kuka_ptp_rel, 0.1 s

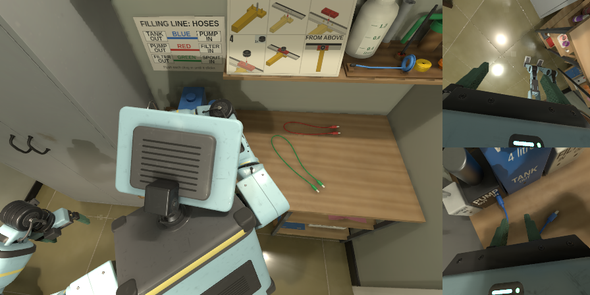R joints 123 18 -109 89 -106 90 -56, 579 -140 111, 31 -38 -87, -79 -62 -1, 34. L joints 123 83 -76 131 -73 107 -129, 327 371 237, 0 0 -100, 0 -100 0, 110. Torso joints 434. Base. Camera -120 -61 1030, 48 -23 -85, -52 -85 -6

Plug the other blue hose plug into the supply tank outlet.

R: PTP_REL {A1 -0.43, A2 -0.19, A3 0.32, A4 -0.08, A5 1.62, A6 2.68, A7 5.99}
